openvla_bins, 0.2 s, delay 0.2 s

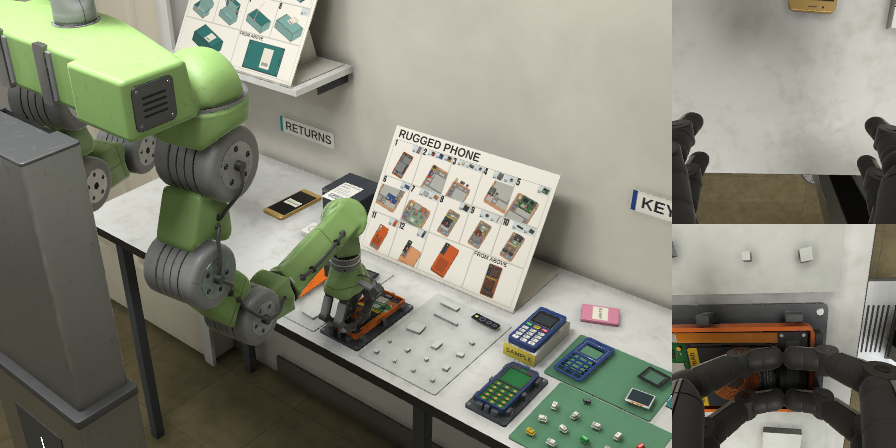R 25 206 1749, 4 85 52, -66 42 -63, 0, tips 18 -8 130, 18 7 130, -18 7 130, -18 -7 130. L -288 -121 2035, 3 86 50, 75 31 -59, 126, tips 18 74 147, 18 -74 147, -18 -74 147, -18 74 147. Base. Camera 1077, -3 -86 -50

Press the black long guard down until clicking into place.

128 126 127 126 128 130 32 128 122 128 128 134 128 128 134 128 128 124 128 128 128 128 128 128 128 255 128 128 128 128 128 128 128 128 128 128 128 128 128 128 128
